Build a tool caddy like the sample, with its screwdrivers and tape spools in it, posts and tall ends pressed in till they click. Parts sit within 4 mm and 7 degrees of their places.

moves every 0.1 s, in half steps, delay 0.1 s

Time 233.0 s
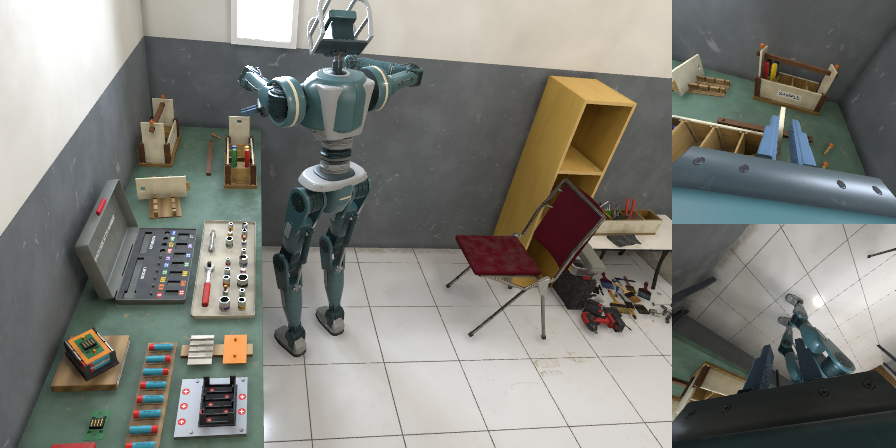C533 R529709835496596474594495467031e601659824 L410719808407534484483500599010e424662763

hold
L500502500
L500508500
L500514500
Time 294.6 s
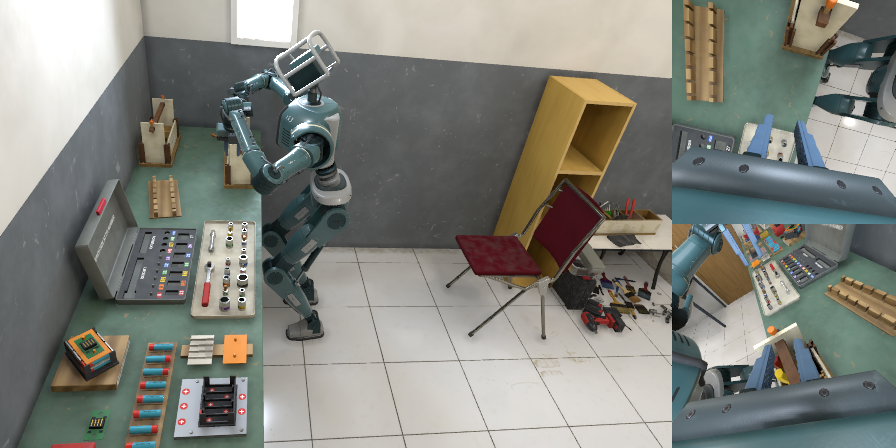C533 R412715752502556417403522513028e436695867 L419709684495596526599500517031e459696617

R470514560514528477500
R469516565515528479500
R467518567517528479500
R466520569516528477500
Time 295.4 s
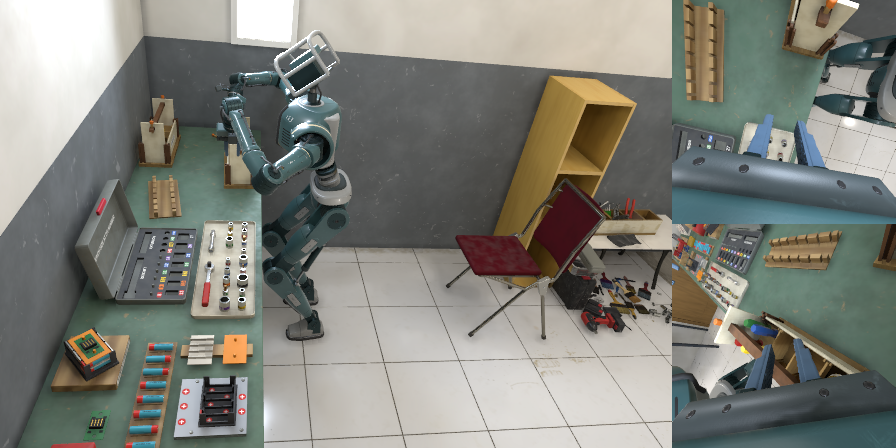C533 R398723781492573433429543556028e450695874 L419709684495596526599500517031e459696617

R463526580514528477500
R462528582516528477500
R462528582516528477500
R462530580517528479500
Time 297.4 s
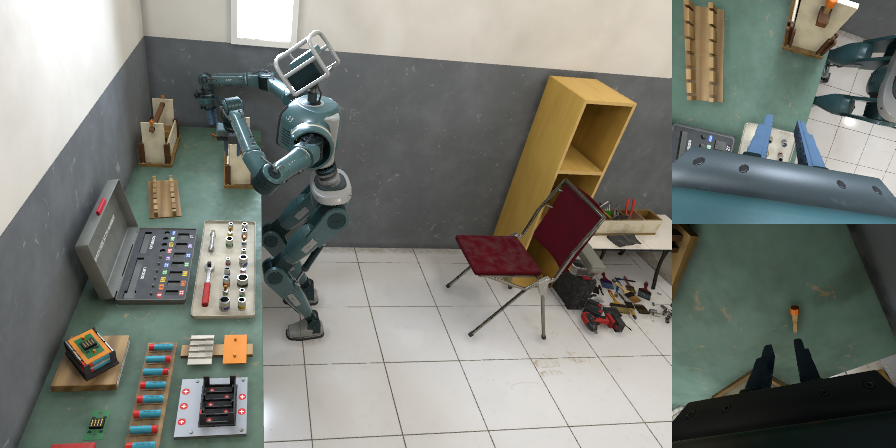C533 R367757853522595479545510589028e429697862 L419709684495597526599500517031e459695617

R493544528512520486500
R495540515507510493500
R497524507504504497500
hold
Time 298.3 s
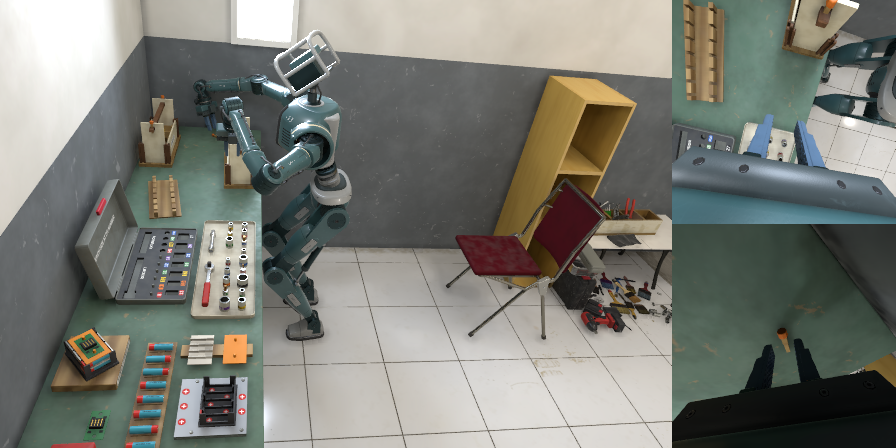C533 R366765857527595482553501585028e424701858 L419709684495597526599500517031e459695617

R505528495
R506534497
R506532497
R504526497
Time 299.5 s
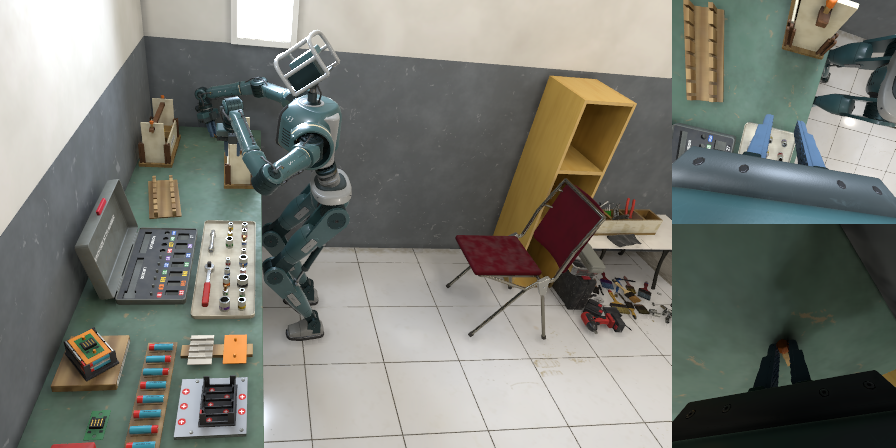C533 R367773856527595482553501585014e424704858 L419709684495597526599500517031e459695617

hold
R500484500
R500462500
R502436498497494505500
R505424493492488510500
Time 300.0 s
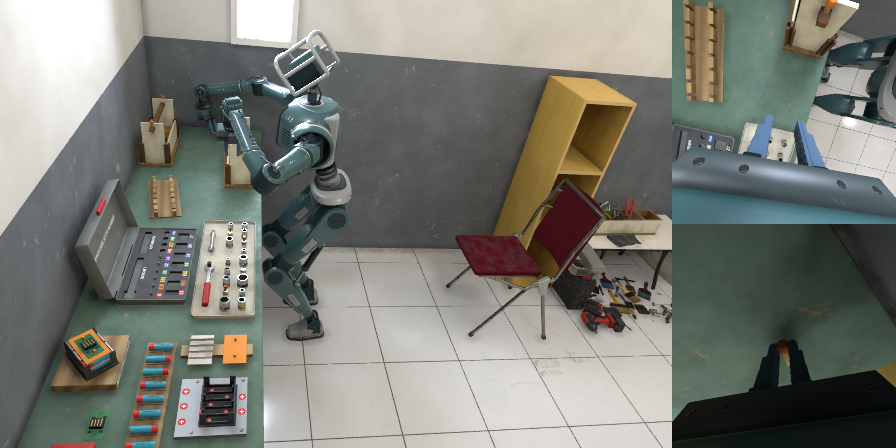C533 R367766855526595482551502586014e426701860 L419709684495597526599500517031e459695617

R508428488489480516500
R509442484485474521500
R511454482483472521500
R511458482483472521500
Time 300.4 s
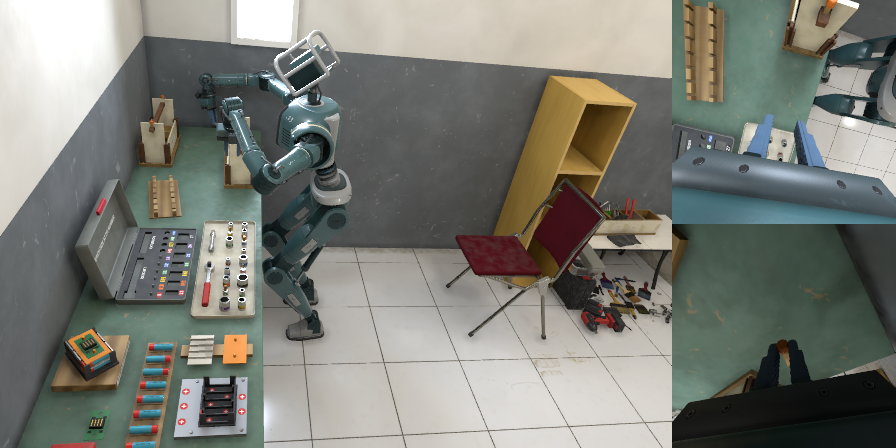C533 R369753852517596477535516592014e434697866 L419709684495596526599500517031e459695617

R513458479484472523500
R516458477484472523500
R518460476484474523500
R518460476483474521500
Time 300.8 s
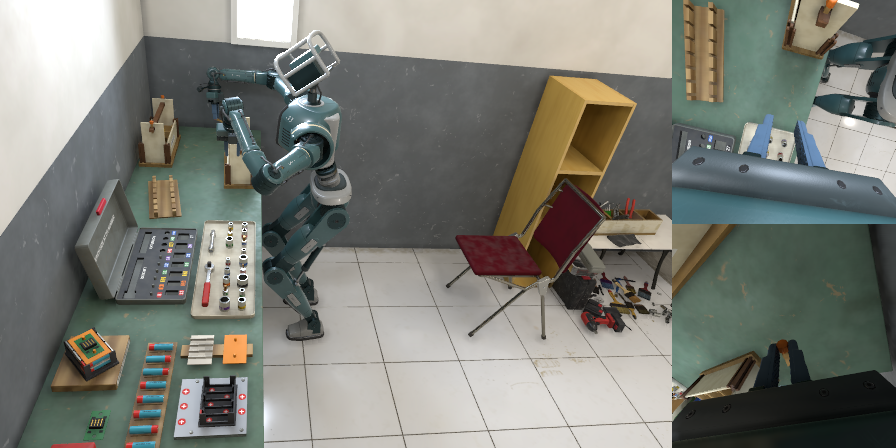C533 R372744848506595469512531594014e443696871 L419709684495596526599500517031e459695617

R520458474483472521500
R519458472484472523500
R521460472484472523500
R523462469483472521500
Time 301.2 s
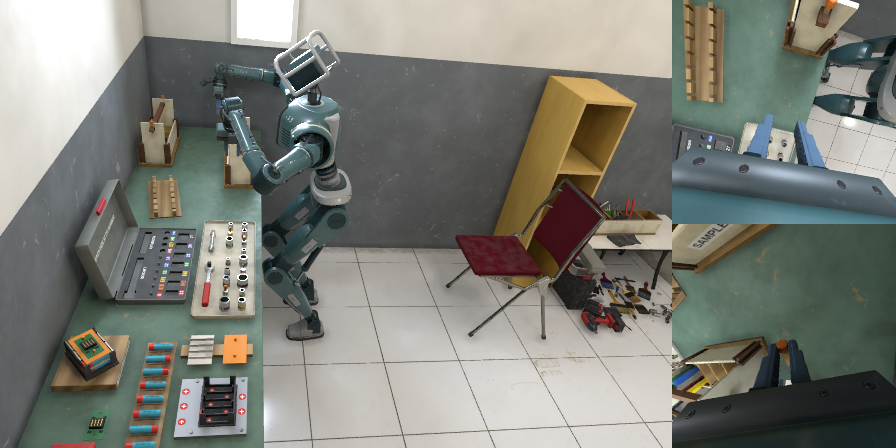C533 R377736842497591459487541590014e451696874 L419709684495597526599500517031e459695617

R525462469483472521500
R525462469484472523500
R527462469484474523500
R527464469485474521500
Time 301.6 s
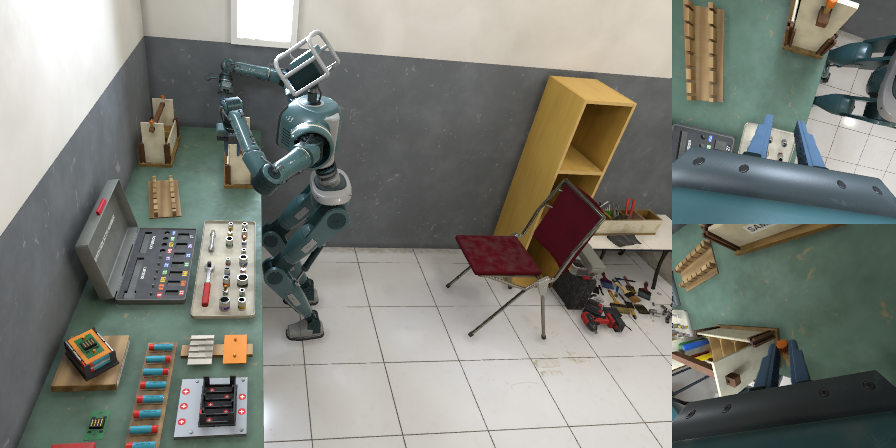C533 R382728836492585448462546580014e458696876 L419709684495597526599500517031e459695617

R527464467485472521500
R527464467484472523500
R527466469484472523500
R527468469484472523500
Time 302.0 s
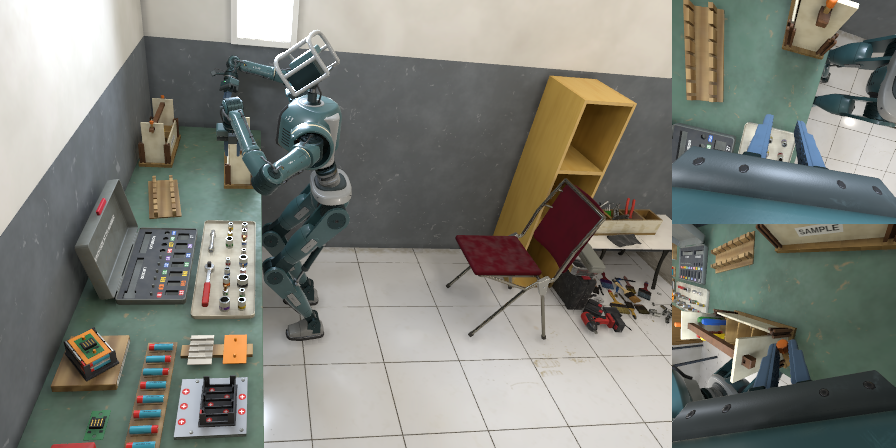C533 R388720829490577437440546566014e464696877 L419709684495597526599500517031e459695617

R527470469483472521500
R527470469483472521500
R527472471483472521500
R527474471484472523500e513510502 Le500500498
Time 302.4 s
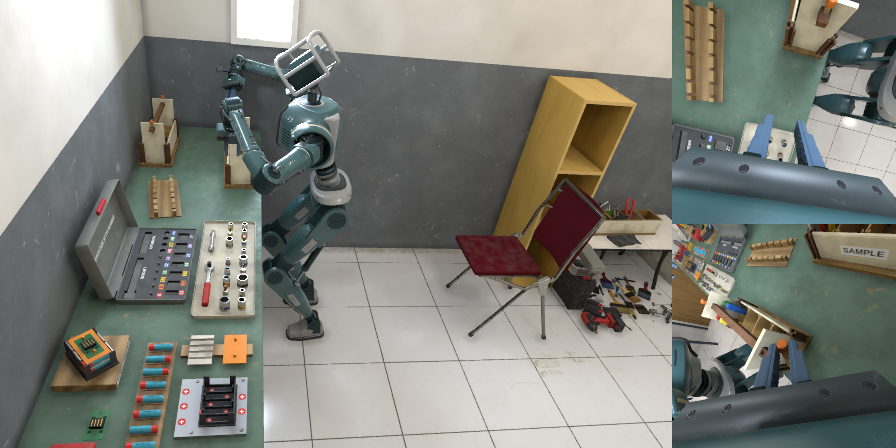C533 R393714822492568427421541546014e468697878 L419709684495597526599500517031e459695617

R526476473484472523500
R524478473484472523500
R524480475485472521500
R524482475485474521500
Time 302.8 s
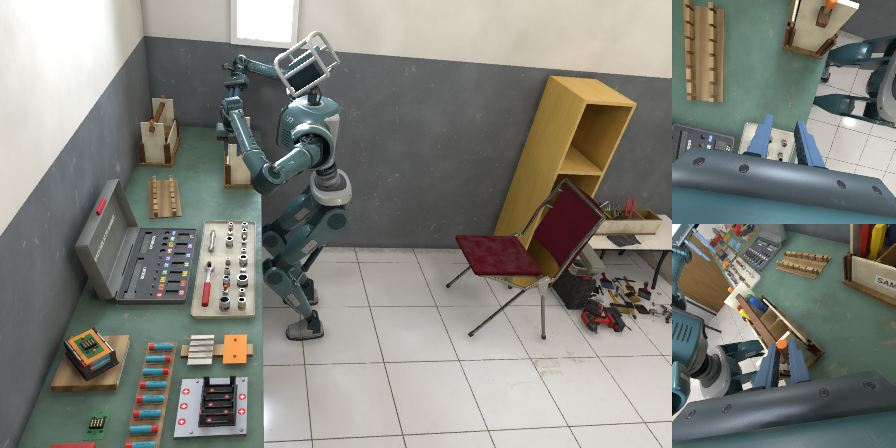C533 R399709817497559419408530525014e470698878 L419709684495597526599500517031e459695617

R522484478484474523500
R521486480484472523500
R519488482484472523500
R517490483485472521500
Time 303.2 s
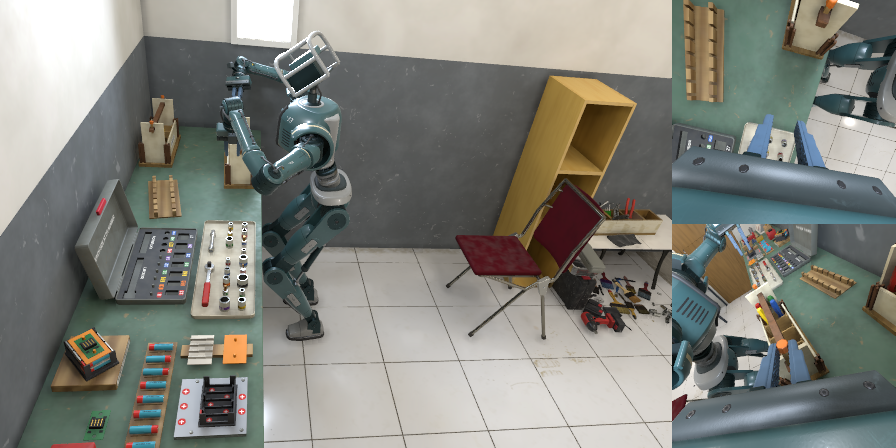C533 R403706812505549413401515503014e470699878 L419709684495597526599500517031e459695617

R516494485485472521500
R516500485485474521500
R510512490490482514500
R507522495495492507500
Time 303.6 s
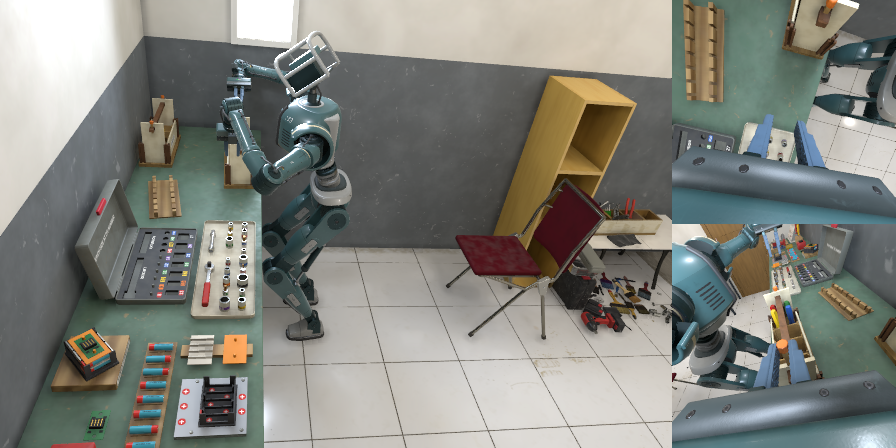C533 R406706810514542410401501485014e469698878 L419709684495597526599500517031e459695617

R502518500
hold
R500500500
hold
R500502500
R500510500
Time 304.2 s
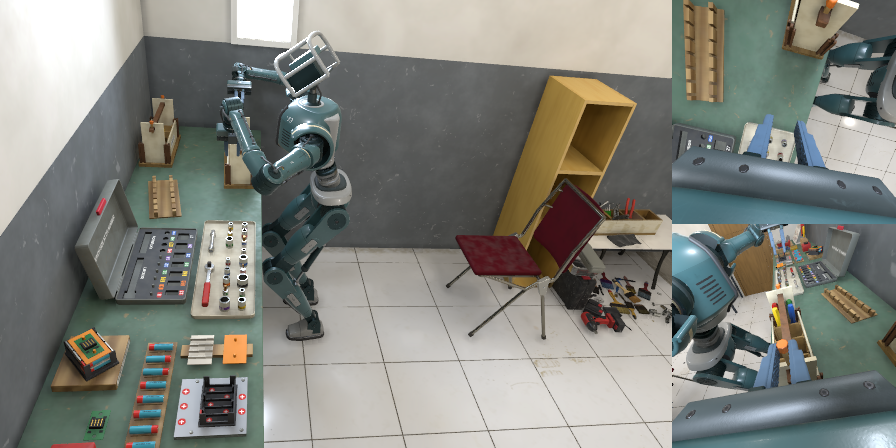C533 R407709809514542410401500485014e470699878 L419709684495597526599500517031e459695617

R500520502500500498500
R500524502
R500524500
R500520500
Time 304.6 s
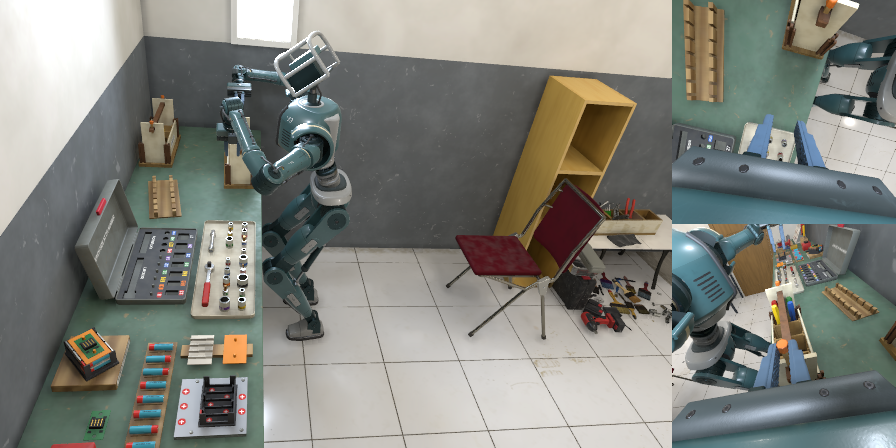C533 R406712810514541410401500485014e470699878 L419709684495597526599500517031e459695617

R500514500
R500508500
R500506500
R500508500
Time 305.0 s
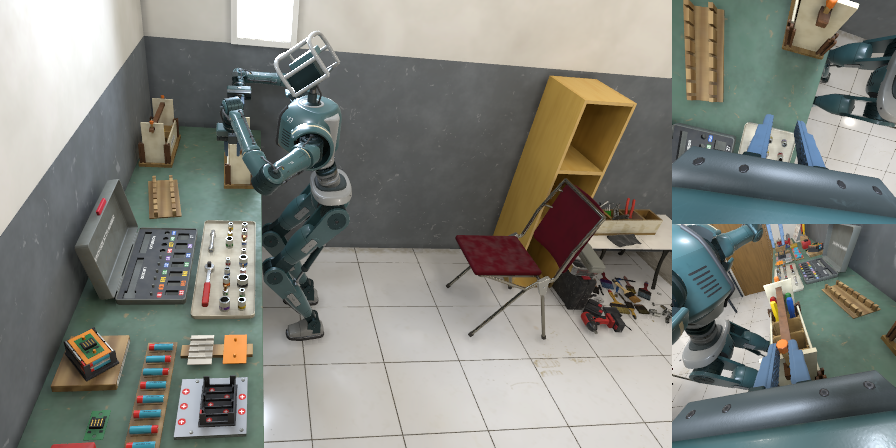C533 R406715810514542410401500485014e470699878 L419709684495597526599500517031e459695617

R500508500
R500506500
R500506500
hold
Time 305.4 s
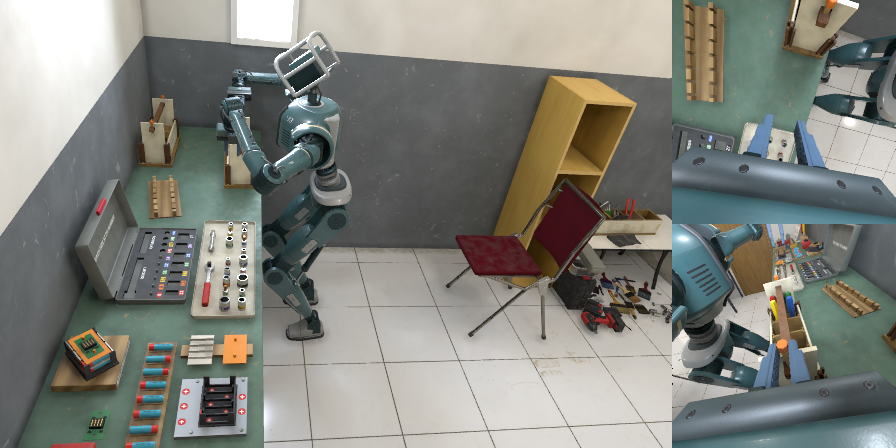C533 R407716810514541410401500485014e471699878 L419709684495596526599500517031e459695617

hold
R500500500
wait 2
R498502502
R499504504500498500500
R499506504
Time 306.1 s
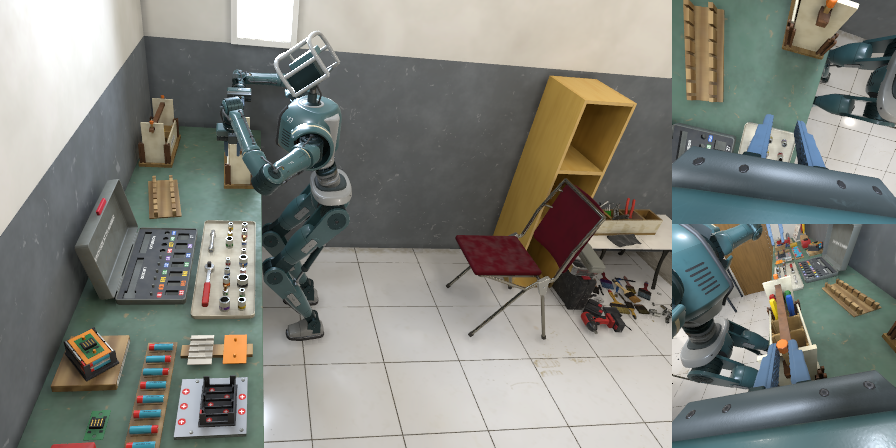C533 R406717810514541410401500484014e470699878 L419709684495597526599500517031e459695617

R500508502502500500500
R500510502
R500512502
R500512500
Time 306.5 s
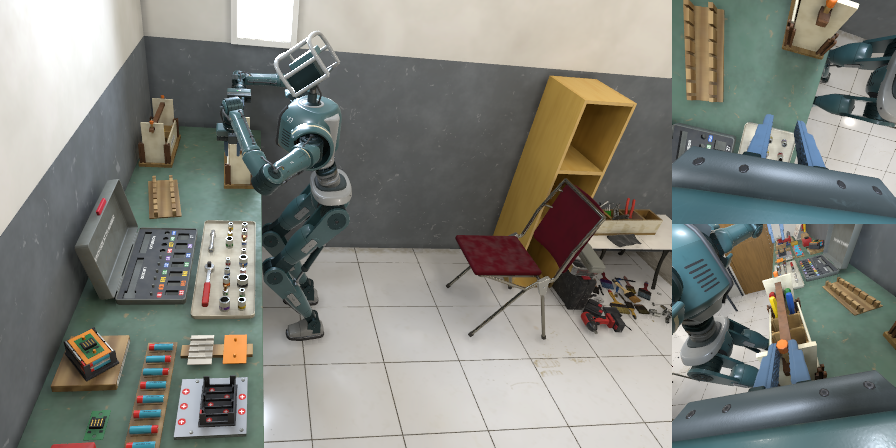C533 R406719810515542410401501484014e470698878 L419709684495597526599500517031e459695617

R500500500500500500500
hold
hold
hold
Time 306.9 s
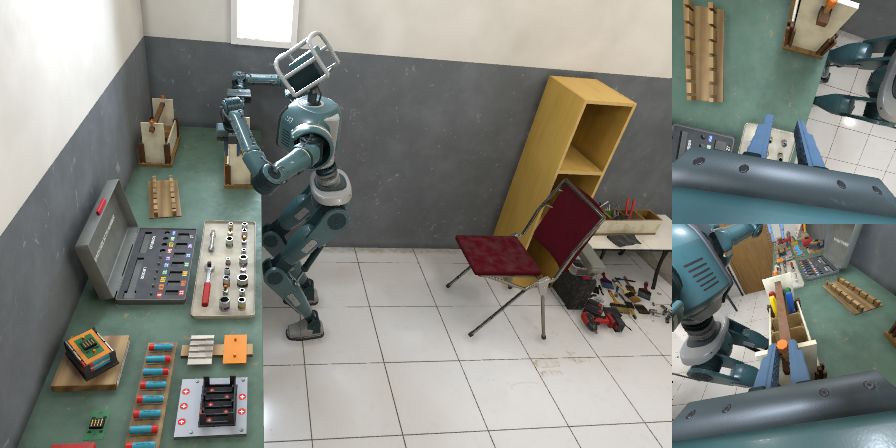C533 R406719810515542410401501484014e470698878 L419709684495597526599500517031e459695617

hold
hold
hold
R498498502
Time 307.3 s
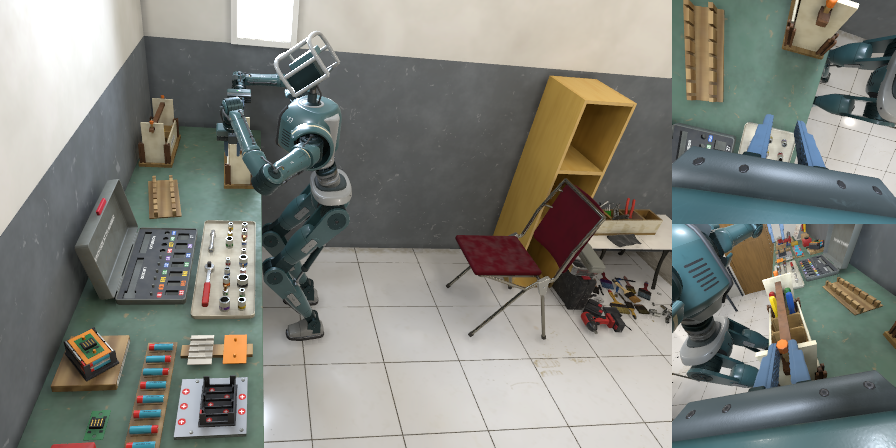C533 R406719810515542410401501484014e470698878 L419709684495597526599500517031e459695617

R499496504
R501500504
R500506502
R500510502
